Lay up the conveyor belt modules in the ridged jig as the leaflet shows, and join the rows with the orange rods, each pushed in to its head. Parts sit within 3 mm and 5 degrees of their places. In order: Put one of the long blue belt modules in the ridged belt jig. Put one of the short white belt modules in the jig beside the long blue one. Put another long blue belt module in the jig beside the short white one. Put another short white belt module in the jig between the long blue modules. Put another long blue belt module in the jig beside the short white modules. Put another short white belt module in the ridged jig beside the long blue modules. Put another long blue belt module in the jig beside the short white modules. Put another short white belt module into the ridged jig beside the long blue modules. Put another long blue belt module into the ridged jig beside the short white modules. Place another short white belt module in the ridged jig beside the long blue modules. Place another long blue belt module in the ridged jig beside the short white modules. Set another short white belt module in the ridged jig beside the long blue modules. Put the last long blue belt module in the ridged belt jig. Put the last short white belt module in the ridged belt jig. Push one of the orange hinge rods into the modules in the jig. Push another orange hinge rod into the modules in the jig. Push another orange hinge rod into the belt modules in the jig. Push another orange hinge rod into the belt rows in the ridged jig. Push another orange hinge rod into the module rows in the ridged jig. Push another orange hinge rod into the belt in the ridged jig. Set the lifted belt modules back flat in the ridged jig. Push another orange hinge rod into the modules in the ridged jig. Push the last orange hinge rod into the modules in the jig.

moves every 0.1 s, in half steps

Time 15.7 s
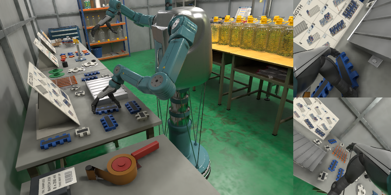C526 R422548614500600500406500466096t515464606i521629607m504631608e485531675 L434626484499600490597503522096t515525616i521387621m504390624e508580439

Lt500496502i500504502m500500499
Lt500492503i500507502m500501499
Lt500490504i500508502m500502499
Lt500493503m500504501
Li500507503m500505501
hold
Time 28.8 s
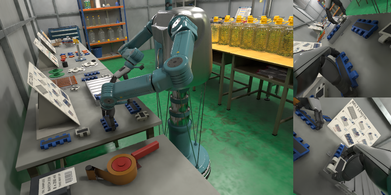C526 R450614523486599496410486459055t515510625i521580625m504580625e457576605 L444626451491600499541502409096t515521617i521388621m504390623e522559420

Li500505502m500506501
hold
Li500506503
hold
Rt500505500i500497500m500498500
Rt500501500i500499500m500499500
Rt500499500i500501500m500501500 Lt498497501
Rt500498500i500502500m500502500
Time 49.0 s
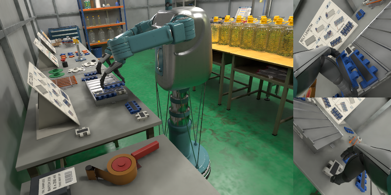C526 R409616622501600500417500444072t516503624i521590626m504590625e486547674 L440606523502599490591503542096t515522618i521391621m505392625e467543468

L417500556e485498561
L426502550e492510556
L437504541e497516547
L451510532
L469516520
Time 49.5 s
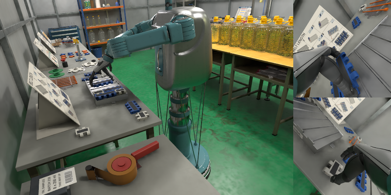C526 R409616622501600500417500444072t516503624i521590626m504590625e486547674 L421607536502600490591502542096t515522618i521391621m505392625e465545484

L486518508e503520512
L496514502t500496501m499507501e504524500
L500508500e504520498
L499504498e504512498
hold
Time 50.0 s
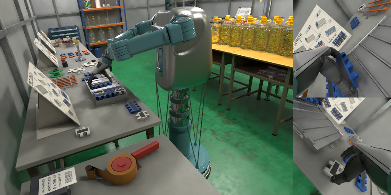C526 R409616622501600500417500444072t516503624i521590626m504590625e486547674 L418610538502600490591502542096t516521618i521390621m504392625e466549485

L500500500
hold
hold
R500512500 L500502500500502500500
R500526500 L500506500498504501500
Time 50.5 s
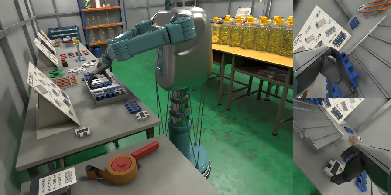C526 R409618622501600500417501444072t516503624i521590626m504590625e486547674 L418611538501600490591503541096t516521618i521390621m504392625e466550485

R500534500501498502500 L498508501
R500534500 L498506501498502501500
R501528502 L500504500
R500518500 Lt497497501
hold
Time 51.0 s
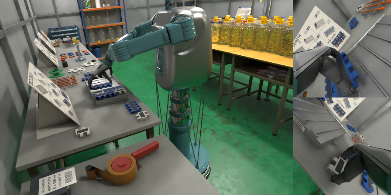C526 R409624622500600500418500443072t516503624i521590626m504590625e485550673 L417612538501599489592504540096t516521618i521390621m504392625e466550485

R500502500
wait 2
Rt499507500i500496500m500495500
L497500499
Rm500495500 L497502499501500502500
Rt500505500i500496500m500495500 L500508500
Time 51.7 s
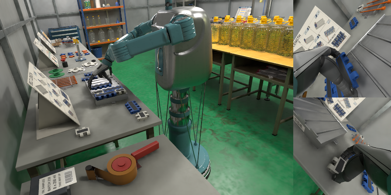C526 R409625622500600500418500443062t515509624i521586626m504585625e485550673 L417612538500599489592504540096t515522618i521391621m504392625e466550485

Rt500505500i500496500m500495500 L502510499
Rt500505500i500496500m500495500 L500510500
Rt500499500i500496500m500500499 L500510500e504518500
Ri500495500 L501512502e506524499
Rt500504500i500499500m500498500 L500508500e504518500
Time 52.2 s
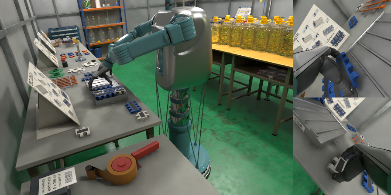C526 R409625622500600500418500443058t515510624i521582626m504583625e485550673 L417615538500599490592504540096t515522618i521391621m504392625e467554485

Rt501510500i500498500m500497500 L500502500
Rt501512499i500497499m500496500
hold
Ri500494499m500495499 Lt500496501
L500500500t497498501i500503501m500503501
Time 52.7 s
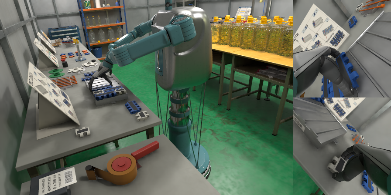C526 R409625623500600500418500443055t515512624i521582625m504582625e485550673 L417616538500599490592504540096t515522618i521391621m504392625e467555485

Lt499500500i500501500m500501500
Lt499501499i500499499m500499499
L500500500t500501499i500498499m500498499
Lt501503499i500498499m500498499
Lt497503498i500497498m500498498
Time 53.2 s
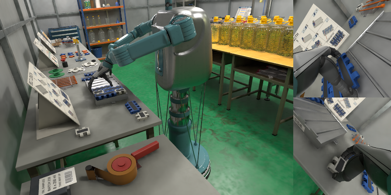C526 R409625622500600500418500443055t515512624i521582625m504582625e485550673 L417616538500599490592504540096t515524617i521388620m504389624e467555485

Lt498504498i500494497m500491494
Lt501501499i500494497m500491494
hold
Li500498498m500498498
L500494500
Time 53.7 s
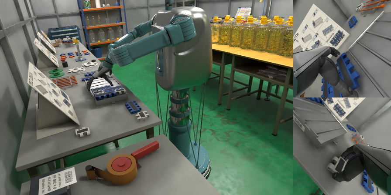C526 R409625622500600500418500443055t515512624i521582625m504582625e485550673 L417616538500599490592504540096t515526615i521382617m504380617e467555485

L500484500i500499499
L500476500
L500474500
L500478500
L499486498
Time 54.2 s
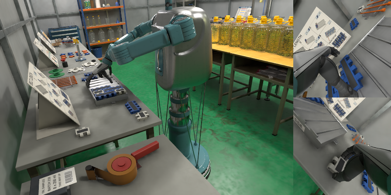C526 R409625622500600500418500443055t515512624i521582625m504582625e485550673 L417610538500599490592504540096t515526615i521381616m504380617e466553485

L499492498
Rt499510499 L500496500
hold
hold
R500488500 L499500487t500495503i500505504m500505504
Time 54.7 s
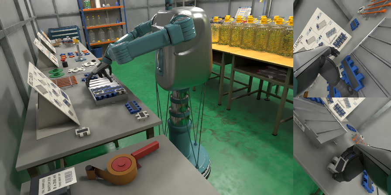C526 R409625622500600500418500443055t515512624i521582625m504582625e485550673 L417609538500599490592504540096t515526615i521381616m504380617e466552484

R499472498 L500500470t500488507i500510507m500511507
R503450492500502500500 L500498445i500512508m500512508
R507436482498504501500 L499498426t500492505i500514507m500513505e509490431
R519440454499504503500 L497496408502500499500t500494503i500514504m500513502e515486415
R531454426497506503500 L498496396504500498500t500491503i500512502m500512501e526488404
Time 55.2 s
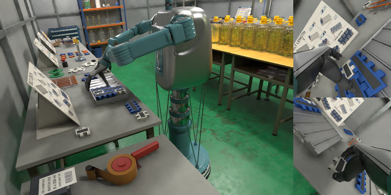C526 R411612618499600500417499445055t514512624i521582625m504582625e486546674 L417609522500599490592504539096t515514622i521398625m504397625e468551469

R536470408497506503500 L499498392504500500500t500488502i500509500m500512500e534490402
R538484403497506503500 L499498392504500500500t500487501i500503500m500505500e540488406
R540492402495506504500 L499496392t500489500i500504500m500504500e545488413
R540494402496508506500 L499496392504500498500t500501500i500502500m500501500e548486420
R540494402498508505500 L500496391t500498501i500506500m500504500e554486424
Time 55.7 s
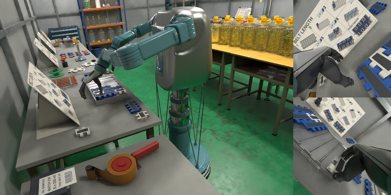C526 R421608592494600497414493450055t514512624i521582625m504582625e480553669 L416608493500600494592502539076t515498625i521408626m504408626e479547445

R540494402497506503500 L500498391504500498500t500498500i500502500m500502500e557486430
R540494402497506503500 L499498392504502500500t500496500i501500500m500500499e556486438
R540494402498506505500t501510499e451554428 L497496392t500494500i500501501m500500499
R538492403498506505500e453552418 L499494392503500501500t500502499i500500499
R538494407498506505500e459550411 L499496392504500500500t500502500i499500500
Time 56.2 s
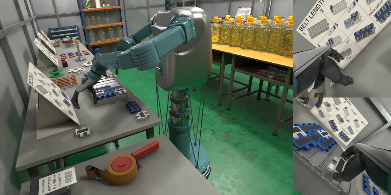C526 R431606566489599495411488456055t515512624i521582625m504582625e468567652 L416607464500600497592501538070t515495625i521411626m504410625e494544429

R535496415497506503500 L499498392t500498500i500503500m500502501
R529498426499504503500 L498500396503500501500t500499500i500499500m500500501
R523504442 L499508407503500501500
R518508455 L499516422
R510514474 L499528448
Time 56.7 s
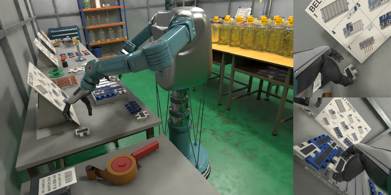C526 R438606548487599495410486459055t515512624i521582625m504582625e462577632 L415608438500600500592500538071t515496625i521410625m504410626e505543422

R504516489498500501500 L501538471t500501500
R502514499 L500534489500500500500
R501508502 L498524496
L500514500
hold
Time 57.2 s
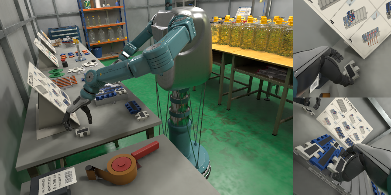C526 R439609546487599494410486459055t515512624i521582625m504582625e463578632 L415616434500600500592500538072t515496625i521410625m504410626e505546422

L500502500
L500502500
hold
hold
hold
R500502500502500499500
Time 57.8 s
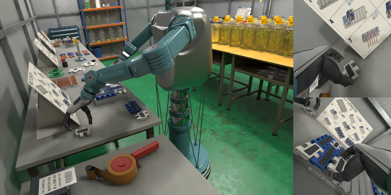C526 R439609546487599494410486459055t515512624i521582625m504582625e463578632 L415616434500600500592500538072t515496625i521410625m504410626e505546423

R502506499503500501500
R502508499505500502500
R502508499505500502500
R502508499
R502510499
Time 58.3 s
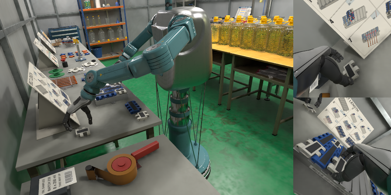C526 R439611546486599497410486458055t515512624i521582625m504582625e464579630 L415616434500600500592500538072t515496625i521410625m504410626e505546423

R500510500
R500510500
R501510502
R501510502e498498501
R500508500e497496499 Le497494499
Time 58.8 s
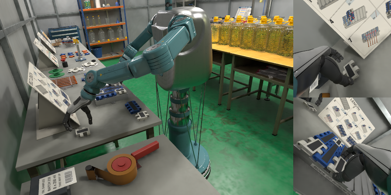C526 R439614546486599497410486459055t515512624i521582625m504582625e464580631 L415616434500600500592500538072t515496625i521410625m504410626e505546423

hold
hold
hold
Rt500507500i499497500m501496499
Rt500502500i500499500m500499500
Rt500499500i500501500m500501500
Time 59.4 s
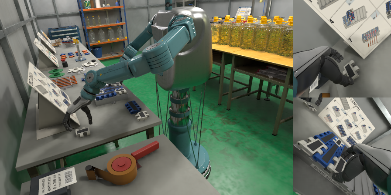C526 R439614546486599497410486458056t515511624i521582625m504582625e464579631 L415616434500600500592500538072t515496625i521410625m504410626e505545423

Rt500499500i500502500m500502500
Rt500499500i500502500m500502500
Rt500498500i500503500m500503500
Rt500494500i500507500m500506500
Rt500493500i500509500m500506500
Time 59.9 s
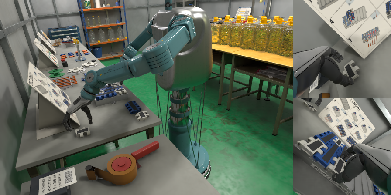C526 R439614546486599497410486458064t515506624i521584625m504586625e464579631 L415616434500600500592500538072t515496625i521410625m504410626e505545423

Rt500495500i500510500
Ri500511500m500504500
Ri500511500m500504501
Ri500512499
R495500498i501513499m500500501
R495490498i501514499m500499500
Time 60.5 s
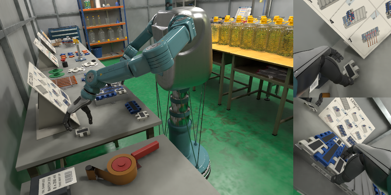C526 R440614546486599497410486458071t515503624i521585626m504592626e464579631 L415616434500600500592500538072t515496625i521410625m504410626e505545423

R495480498t500501500i501515498
R497474499i500505499
R500474500i500494500
R500480500i500492501
R500488500i500494501
